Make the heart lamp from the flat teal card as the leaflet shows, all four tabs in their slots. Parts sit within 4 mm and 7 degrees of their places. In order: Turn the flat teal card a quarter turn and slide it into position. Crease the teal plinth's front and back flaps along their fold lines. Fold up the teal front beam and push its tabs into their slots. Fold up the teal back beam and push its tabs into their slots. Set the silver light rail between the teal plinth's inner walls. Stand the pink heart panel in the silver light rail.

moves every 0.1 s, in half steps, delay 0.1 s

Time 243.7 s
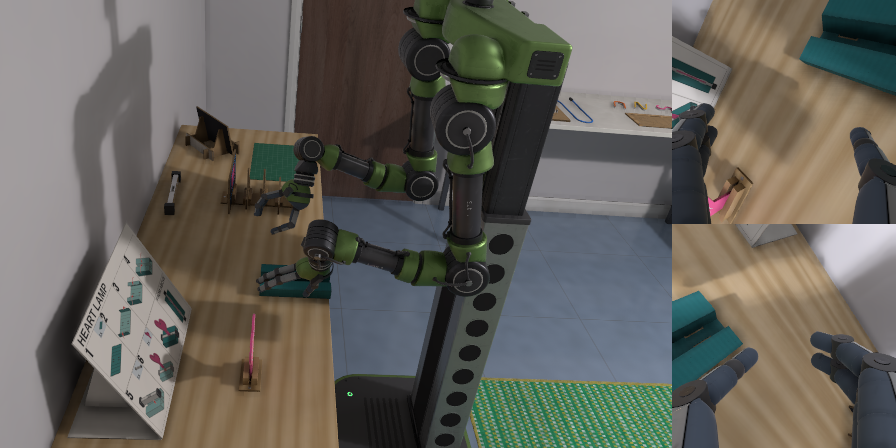C532 R470734623433572482432449553051t500466646i512534646m488534647e579707652 L490748559442579520577546544126t500575645i512426647m488426647e594706540

R444466559492576485500t500516496i500488498m500488498 L517520446491486495500
R439470563490576485500t500501500i500499500m500499500 L512516469493490495500
R437474566488574486500t500496501i500501501m500501501
R434476570486574486500
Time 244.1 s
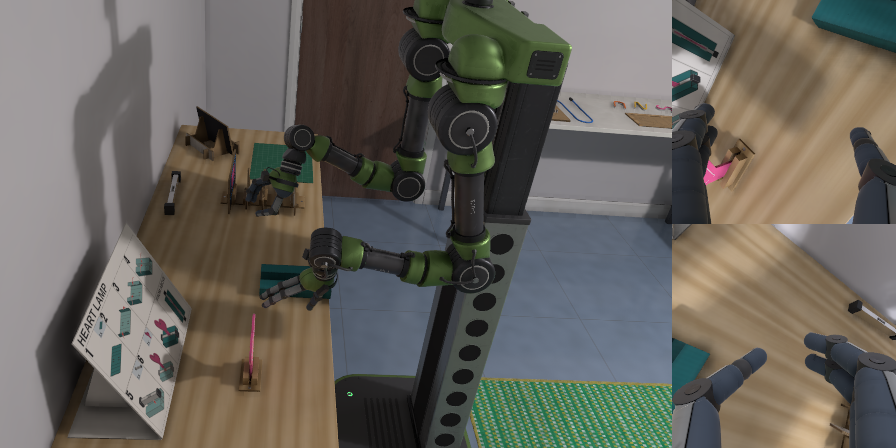C532 R461729633438578506456458579039t500472644i512529646m488529646e570708651 L493751550443582512575546547126t500575645i512426647m488426647e597705542

R432480574486574486500
R430482575483574488500
R429486577483574488500
R429488579481574489500
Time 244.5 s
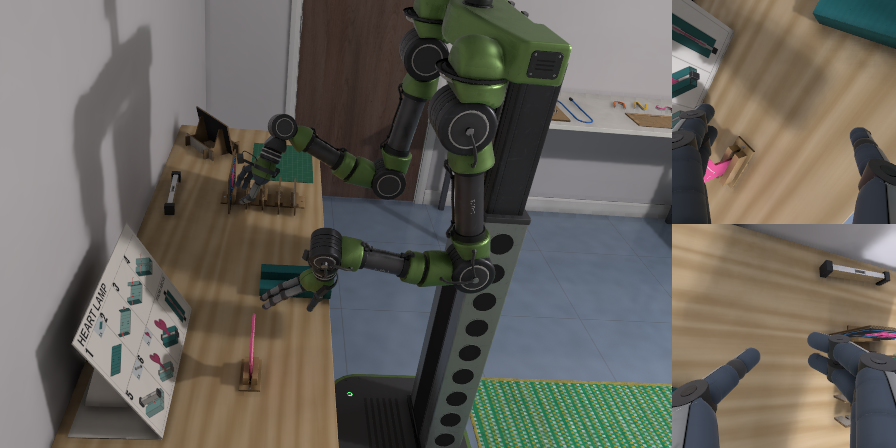C532 R449726645451584523490468594046t500468645i512531647m488531647e556707650 L493751550444582511575546547126t500575645i512426647m488426647e597705542

R427488579481574489500
R425488581479574489500
R425490581479572489500
R427490579479572491500
